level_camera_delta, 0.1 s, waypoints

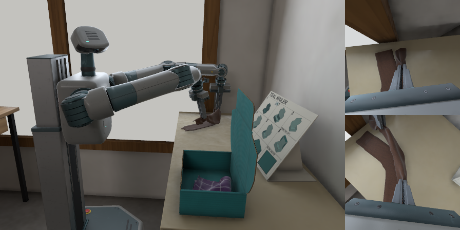R 192 452 1452, 27 95 16, 53 -1 -85, 3. L 312 453 1658, 1 98 20, 100 0 -3, 5. Base. Camera 1324, 0 29 96, 100 -1 0

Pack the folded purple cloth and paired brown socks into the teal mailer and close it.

R502502499500499501497 L502502499500500500499 B485500500
